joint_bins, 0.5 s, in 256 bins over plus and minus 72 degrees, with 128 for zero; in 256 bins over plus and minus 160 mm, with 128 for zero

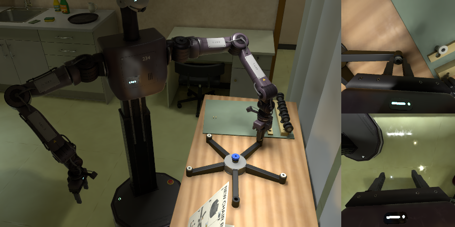R joints 69 79 -120 108 -42 -18 -127, 285 -382 2, 0 0 -100, 86 -50 0, 75. L joints 72 86 -109 81 -53 4 108, 334 567 57, 0 -1 -100, -35 94 -1, 23. Torso joints 828. Base. Camera 1351 -314 1127, -77 28 -58, 37 93 -4

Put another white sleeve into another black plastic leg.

128 128 128 128 127 128 129 174 126 126 127 125 130 129 128 0 127 128 128 128
